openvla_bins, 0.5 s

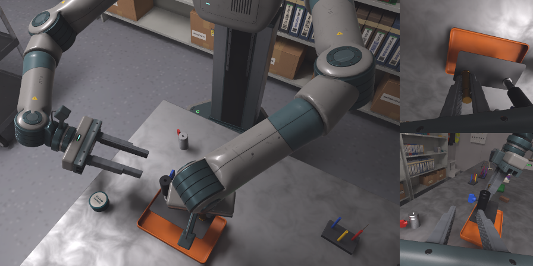R -145 73 821, 93 33 16, -18 80 -58, 46. L 9 184 800, 4 37 93, -99 -12 9, 16. Camera 842, 0 -60 -80

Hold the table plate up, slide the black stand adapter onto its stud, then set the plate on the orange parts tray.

115 110 121 128 128 128 92 127 143 146 128 128 128 0
